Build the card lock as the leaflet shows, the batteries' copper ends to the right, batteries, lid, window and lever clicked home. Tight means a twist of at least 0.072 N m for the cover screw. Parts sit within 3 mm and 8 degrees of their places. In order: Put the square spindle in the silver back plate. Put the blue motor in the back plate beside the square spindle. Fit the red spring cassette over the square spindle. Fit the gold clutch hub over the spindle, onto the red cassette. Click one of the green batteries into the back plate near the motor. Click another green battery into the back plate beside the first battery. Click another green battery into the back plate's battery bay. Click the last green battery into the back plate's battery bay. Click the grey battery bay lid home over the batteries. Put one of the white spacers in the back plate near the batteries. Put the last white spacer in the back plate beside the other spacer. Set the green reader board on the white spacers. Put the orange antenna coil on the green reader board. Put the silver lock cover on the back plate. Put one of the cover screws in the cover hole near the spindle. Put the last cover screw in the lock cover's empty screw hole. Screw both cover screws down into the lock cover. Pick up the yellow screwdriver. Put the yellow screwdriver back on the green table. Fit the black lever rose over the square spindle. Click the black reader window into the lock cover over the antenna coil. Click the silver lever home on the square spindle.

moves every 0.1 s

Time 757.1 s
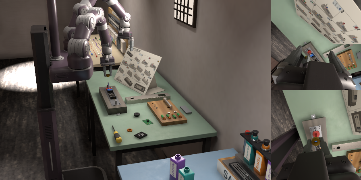C522 R451697802500600500597500526030e440585761 L482659836500600499588500453094e437555810

hold
hold
hold
R501501499
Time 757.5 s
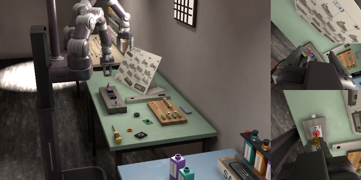C522 R451697802500600500597500526030e439585761 L482659836500600499588500453094e437555810

R501503497
R501505496
R500505496
R500504497
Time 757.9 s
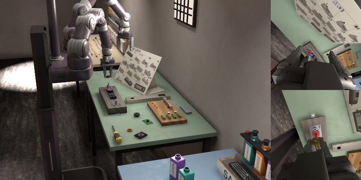C522 R451700800500600500597500526030e440586761 L482659835500600499588500453094e437555810

R500505498
R500505499
R500505499
R500505498
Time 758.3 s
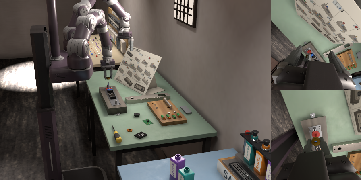C522 R452702800500600500597500526030e441588762 L482659836500600499588500453094e437555810

R499505498
hold
R499500499
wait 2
R500500498
